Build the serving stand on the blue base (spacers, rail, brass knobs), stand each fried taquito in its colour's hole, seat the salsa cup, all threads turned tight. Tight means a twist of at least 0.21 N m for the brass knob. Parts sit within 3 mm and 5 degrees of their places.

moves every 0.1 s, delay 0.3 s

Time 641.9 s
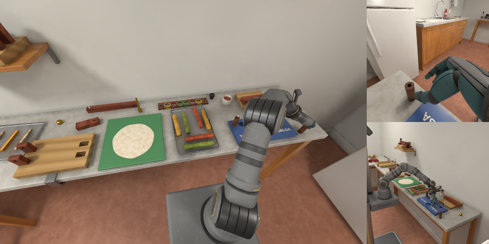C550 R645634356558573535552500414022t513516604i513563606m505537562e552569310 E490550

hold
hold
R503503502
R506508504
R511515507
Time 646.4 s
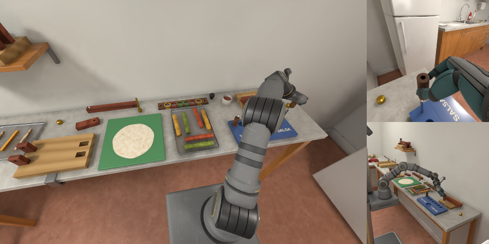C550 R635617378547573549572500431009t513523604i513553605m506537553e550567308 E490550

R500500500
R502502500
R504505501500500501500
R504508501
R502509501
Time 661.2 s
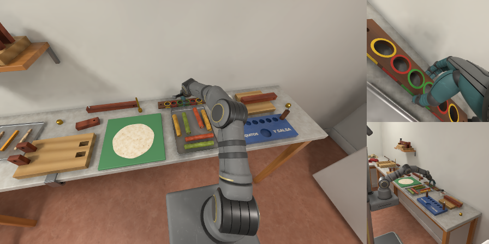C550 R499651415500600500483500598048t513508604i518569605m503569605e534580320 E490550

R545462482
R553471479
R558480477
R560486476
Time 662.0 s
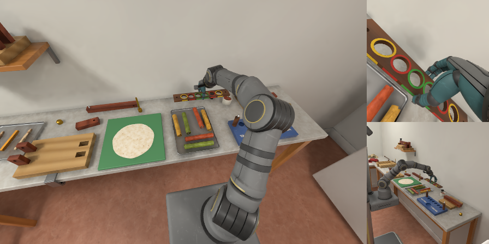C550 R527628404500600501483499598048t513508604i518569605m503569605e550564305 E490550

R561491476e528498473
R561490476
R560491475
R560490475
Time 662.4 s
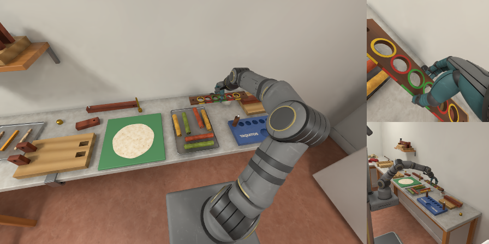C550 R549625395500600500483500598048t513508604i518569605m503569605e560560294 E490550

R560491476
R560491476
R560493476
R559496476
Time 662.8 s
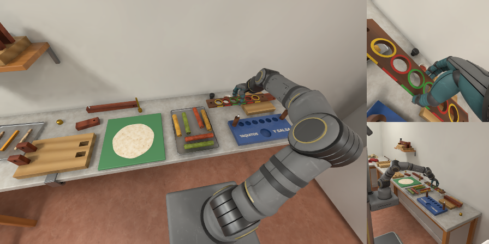C550 R571622386500600500483500598048t513508604i518569605m503569605e569560285 E490550

R553506479
R543516483e520517491
R527516490
hold
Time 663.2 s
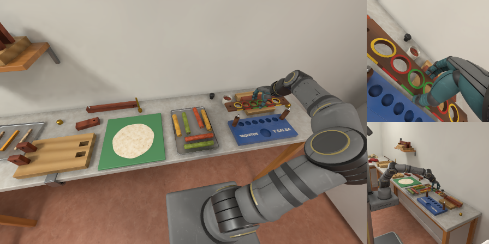C550 R593620377500600500483500598048t513508604i518569605m503569605e576563278 E490550

R502501499
R499500500
hold
hold
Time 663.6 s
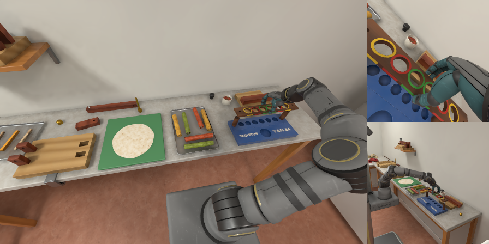C550 R602624374500600500483500598048t513508604i518569605m503569605e581568276 E490550

R500500501
R500501501
R500503501500499500500
R499505501
R499507501
R499507501
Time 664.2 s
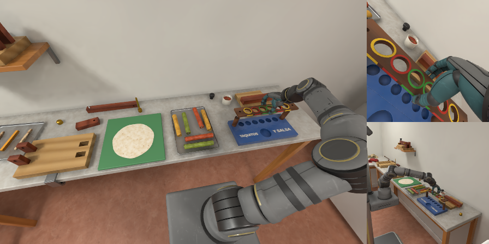C550 R602624374500600500483500598048t513508604i518569605m503569605e581568276 E490550

R500506500
R500505500
hold
hold
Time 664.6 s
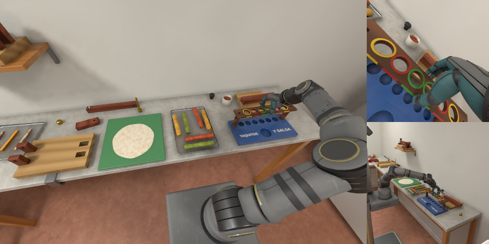C550 R602627374500600500482500598048t513508604i518569605m503569605e582569276 E490550

hold
R500500501
R500502501
R500504501
R499507500
R499508500
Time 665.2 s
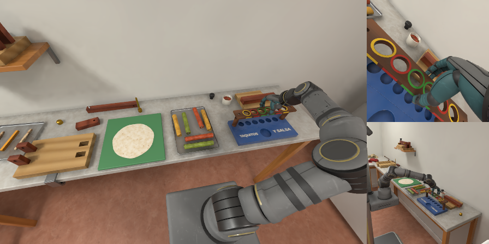C550 R602628374500600500482500598048t513508604i518569605m503569605e582569276 E490550

R499509500
R500508501
R500506501
hold
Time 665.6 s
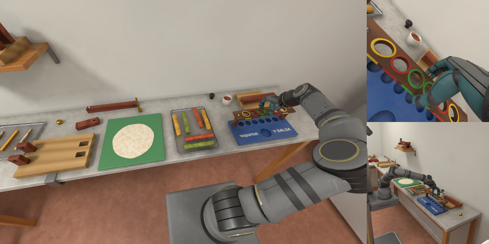C550 R602630374500600500482500598048t513508604i518569605m503569605e582570276 E490550

R499501500t501522497i499486498m501491499
Rt500507500i500495500m500497500
Rt500499500i500501500m500501500
Rt500499500i500501500m500501500
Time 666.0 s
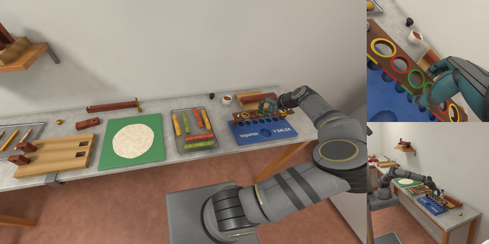C550 R602633374500600500482500598048t513508604i518569605m504569605e583571277 E490550

Rt500499500i500502500m500502500
Rt500499500i500502500m500502500
Rt500495500i500506500m500506500
Ri500506500m500506500
Rt500497500i500504500m500504500
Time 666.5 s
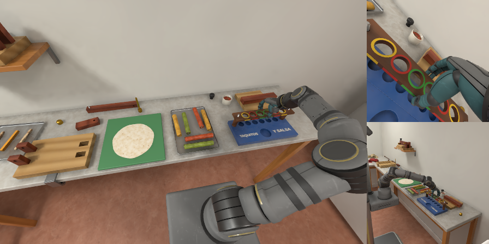C550 R602633374500600500482500598053t513505605i518571605m504571605e583570277 E490550

Rm500501500
Rt500501500
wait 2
R500494500
R500488501
R497478501499501500500
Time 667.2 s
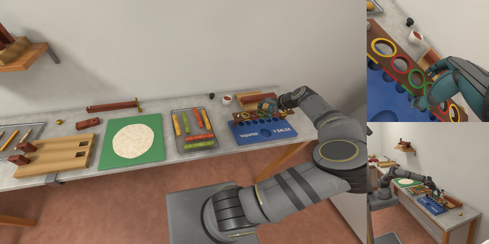C550 R602633374500600500482500598063t513502605i518577606m504577605e583571277 E490550

R492473501499502501500t500503500i500498500m500497500
R477475503499506504500t500508500i500492500m500492500
R461483505499510507500t500512500i500489500m500489500
R447491506499513510500t500503500i500499500m500499500
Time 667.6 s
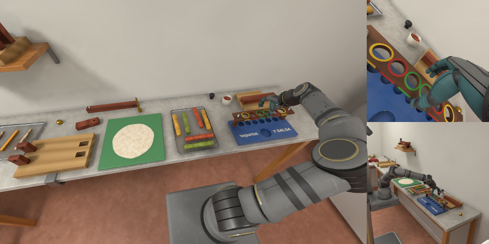C550 R601628374500600500482500598062t513502605i518577606m504577605e582569277 E490550

R441495507500515511500t500512499i500494499m500496499
R440496507500516511500t500502500i500496500m500496500
R440496507501516511500t500505500m500496500
R440496506501516511500t501514497i500490499m500493499
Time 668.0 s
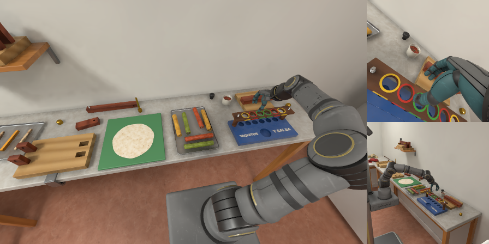C550 R587622375491600499495500600046t513511605i518570606m504569605e575562276 E490550

R439497506502516511500t500499500i500499500m500499500e468483499
R439497506502516511500i500502500
R440497506503515511500
R440496506503515511500
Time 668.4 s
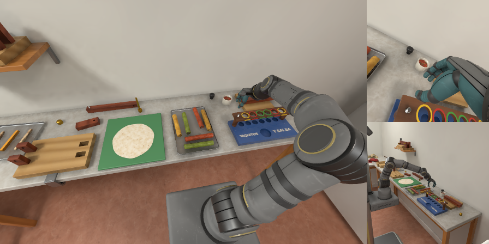C550 R565620378478597503515500599028t513521603i518560605m504563605e564554276 E490550

R440496506504516511500
R439496506504516511500
R440497506505516510500
R441497506505515509500
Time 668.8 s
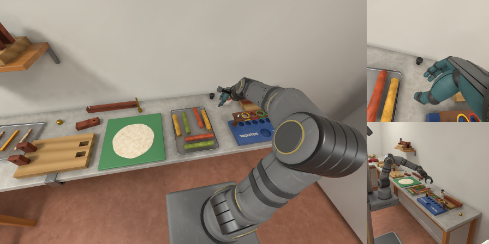C550 R543619380466593512534500594037t513514604i518564605m504564605e551549276 E490550

R443497505506515509500
R442496505506515509500
R440496505507516509500
R447496505507514508500
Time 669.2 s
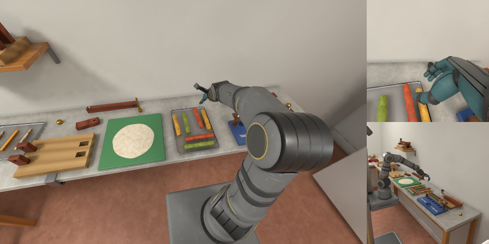C550 R521618382459588525551500586038t513514604i518564605m504564605e538547276 E490550

R458496505506511506500
R475497503504507504500
R488499502
hold
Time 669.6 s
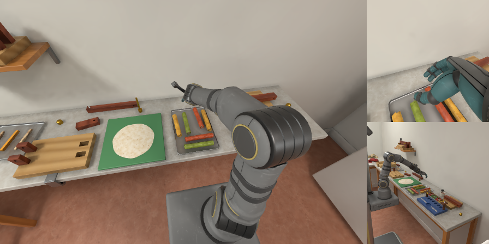C550 R501617384456581539566500575038t513514604i518564605m504564605e533547278 E490550

hold
hold
B500501500
B500506500
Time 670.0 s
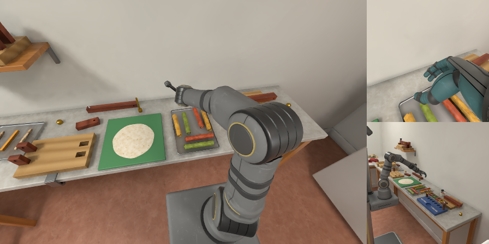C550 R496616385456579543569499572038t513514604i518564605m504564605e532548281 E490550

B501515500
B502524500
B502533500
B502540501
B503548501
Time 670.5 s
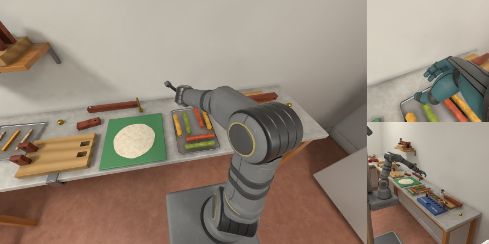C550 R496616385456579543569500572038t513514604i518564605m504564605e531548281 E490550

B504554500
B504561500
B504565501
B504569501
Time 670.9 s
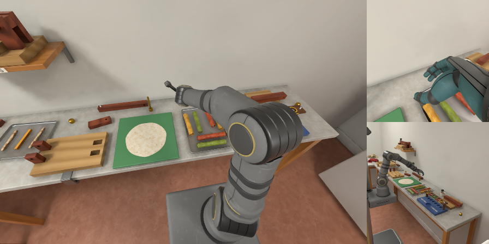C550 R496616385456579543569500572038t513514604i518564605m504564605e531548281 E490550

B504572500
B504574500
B505574501
B505573501
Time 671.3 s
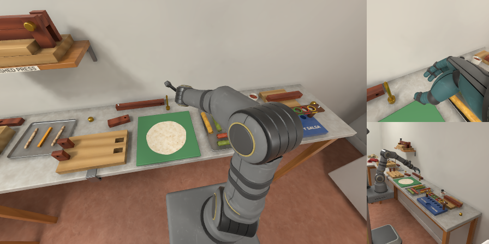C550 R496616385456579543569500572038t513514604i518564605m504564605e532548281 E490550

B504572501
B504569500
B504565500
B504560501
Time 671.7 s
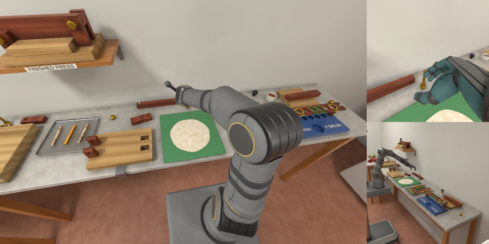C550 R496616385456579543569500572038t513514604i518564605m504564605e532548281 E490550

B503555501
B503548500
B502541500
B502533500
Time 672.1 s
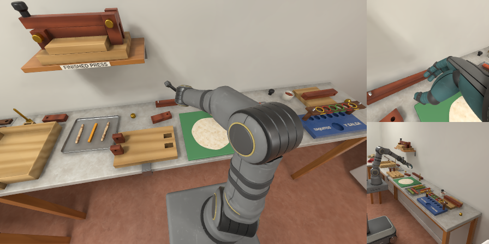C550 R496616385456579543569499572038t513514604i518564605m504564605e532548281 E490550

B501524501
B501515500
hold
hold
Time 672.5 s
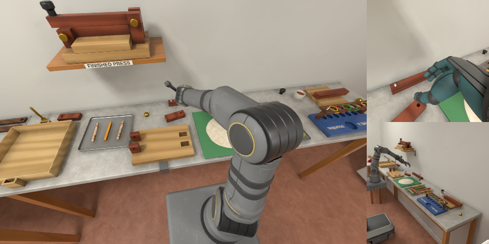C550 R497616385456579543569499572038t513514604i518564605m504564605e532548281 E490550

hold
hold
hold
hold
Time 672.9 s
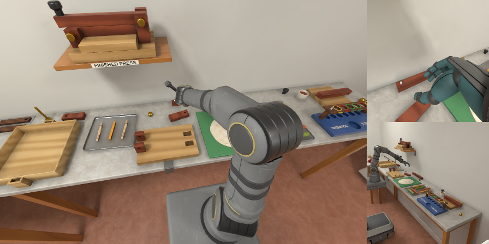C550 R496616385456579543569500572038t513514604i518564605m504564605e532548281 E490550

hold
R496502491499496499500
R491504482498491497500
R484506472496486495500
R480508469495482494500
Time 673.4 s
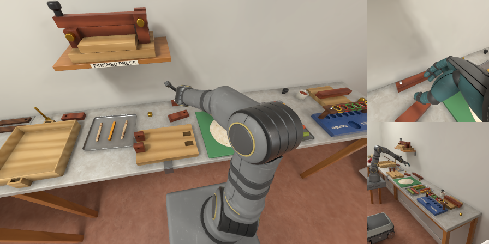C550 R496616385456579543569500572038t513514604i518564605m504564605e532548281 E490550

R477509470495480494500
R477510474496479493500
R477510478496479493500
R478509482496479492500
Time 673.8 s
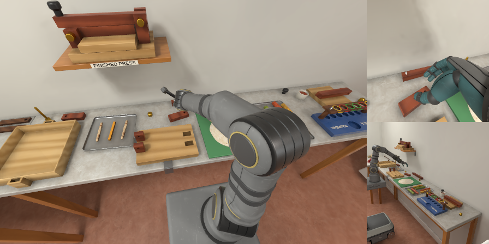C550 R491618376455583533558499582038t513514604i518564605m504564605e531547275 E490550

R479509485496479492500
R479508487497478492500
R479508490498478492500
R479508493499479492500
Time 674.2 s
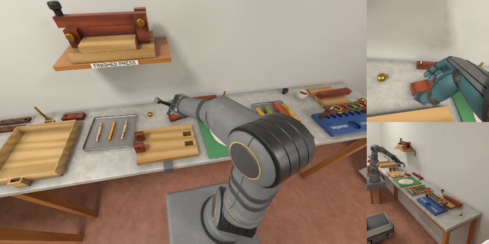C550 R483622367456588517535499594038t513514604i518564605m504564605e530546272 E490550

R480507497499479492500
R481507500500479491500
R481506503500479491500
R481507506501479492500
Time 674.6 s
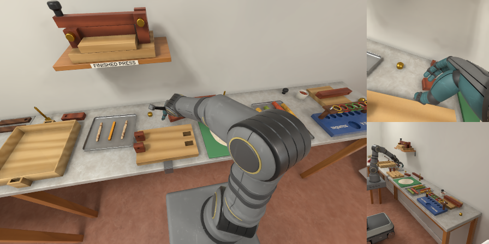C550 R475625362463593504509499600038t513514604i518564605m504564605e530547275 E490550

R481506510501479492500
R482506513502479492500
R481505516503479492500e508518537
R481505519503479493500e507522538
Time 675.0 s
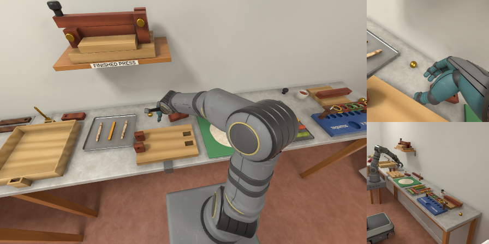C550 R469628362473596495483500598038t513514604i518564605m504564605e532549284 E490550

R481504524504479493500
R481505528504479493500
R480507532505479494500
R480511535505480494500
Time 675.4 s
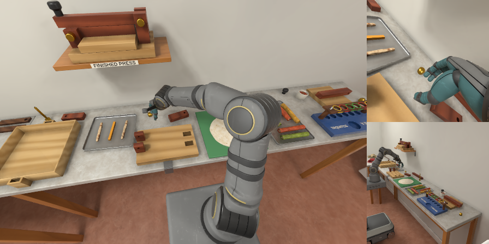C550 R462630367485599493457500590038t513514604i518564605m504564605e535555297 E490550

R482518537505482495500
R483523535505485496500
R488522529504489497500
R492516520503493498500
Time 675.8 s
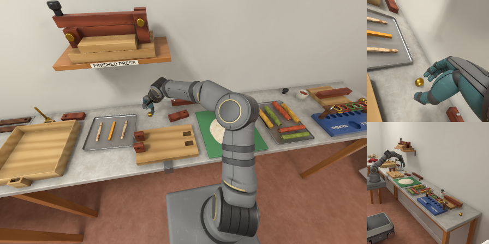C550 R455632378495600495435500576038t513514604i518564605m504564605e533567311 E490550

R497508510
hold
hold
R501500500
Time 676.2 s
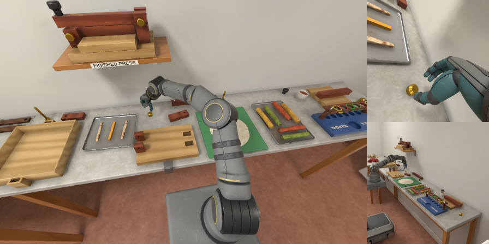C550 R450640389500600499424501565038t513514604i518564605m504564605e527580320 E490550

hold
hold
hold
R501498500
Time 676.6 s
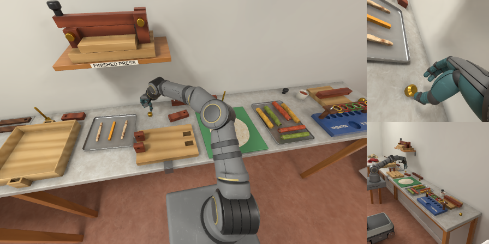C550 R450641390500600500424500564038t513514604i518564605m504564605e526581320 E490550

hold
hold
hold
R501505500
R501510500
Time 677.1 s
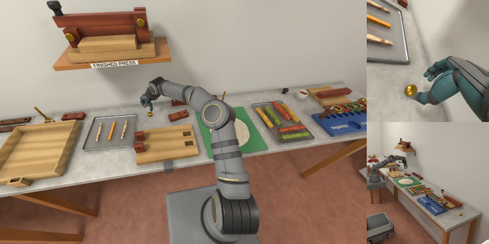C550 R450641390500600500424500565038t513514604i518564605m504564605e526581320 E490550

R501518500
R501522501
R501523501
R501521500
R500516500
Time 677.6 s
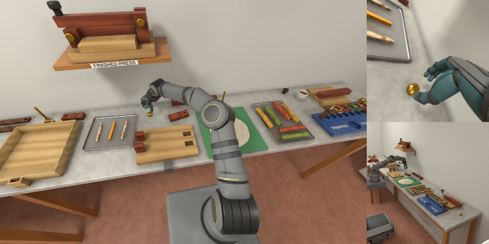C550 R450644390500600500424500565038t513514604i518564605m504564605e526582321 E490550

R500510500
hold
hold
hold
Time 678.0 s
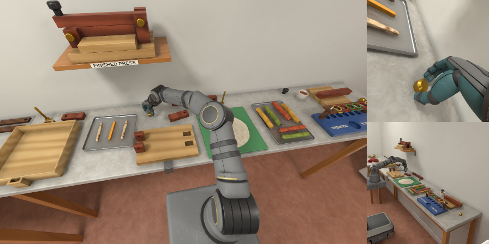C550 R450652390500600500424500565038t513514604i518564605m504564605e526585322 E490550

Rt500505500i500495500m500495500
hold
Rt500505500i500495500m500495500
Rt500505500i500495500m500495500
Ri500495500m500495500
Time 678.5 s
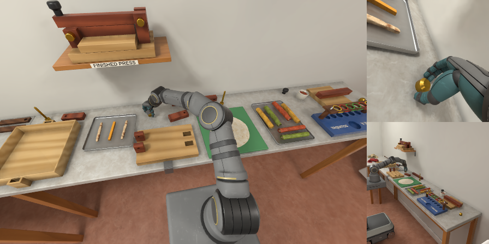C550 R450653390500600500424500565036t513515604i518563605m504563605e526585322 E490550

Rt500504500i500495500m500495500
Rt500499500i500499500m500495500
Rt500504499i500498499m500499499
Rt501510498i500494499m500499499
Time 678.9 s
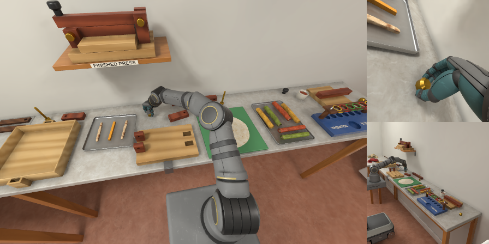C550 R450653390500600500424500565024t513521605i518557605m504556605e526585322 E490550

Rt501515496i499492498m500498499
Rm500497499
Rt501514496i499491497m500495498
Ri500490497
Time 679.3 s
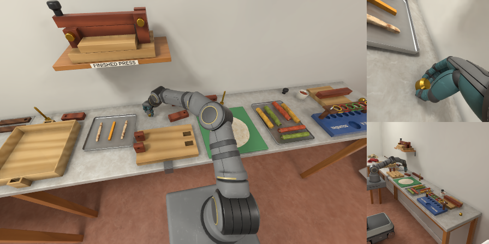C550 R450653390500600500424500565022t513521605i518556605m504555605e526585322 E490550

hold
hold
R501493500t501514496
R501486498t501515496i499489497
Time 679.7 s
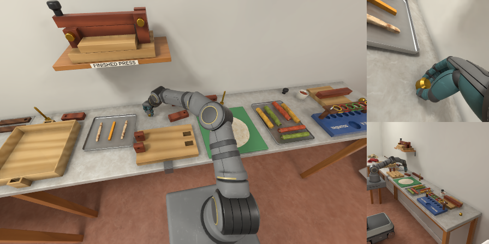C550 R450653390500600500424500565020t513523604i517556605m503555605e526585322 E490550

R502475493499499501500
R504467484499498500500e513480492
R506460473500496500500
R509459462500495500500
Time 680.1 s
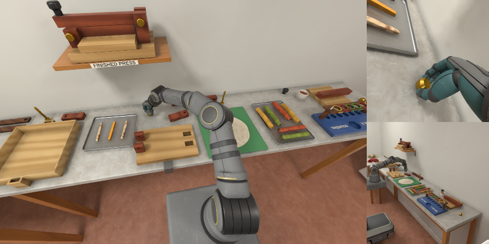C550 R450651390500600500424500565020t513523604i518556605m503554605e526585322 E490550

R511462453500494500500
R512467448499494500500
R513473444499492500500
R514478441499490500500e528472467
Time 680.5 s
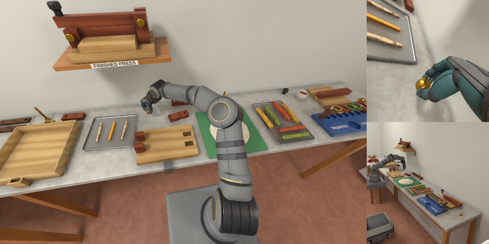C550 R452639382500600500421500561020t513522604i517555605m503554605e532575317 E490550

R515482439499489500500e530477467
R516484439499488500500
R516488439499486500500
R517491439499484500500
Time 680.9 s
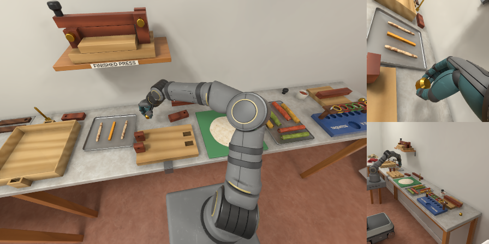C550 R456629362500600500416500554020t513522604i517555605m503554605e541562306 E490550

R518494440499482500500
R518495444499480500500
R517496454499479500500
R515496466499478500500
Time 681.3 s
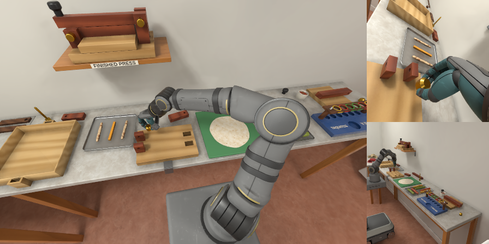C550 R462624340500600500408500539020t513522604i517555605m503554605e552556294 E490550

R512496483499477500500
R509495499500477500500
R504495520500478500500
R501496534499480500500e494530538
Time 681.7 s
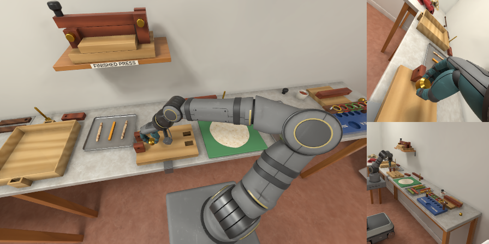C550 R468623323500600500401500516020t513522604i517555605m503554605e565561291 E490550

R499498538499485500500
R499500533499490500500
R499499520
hold
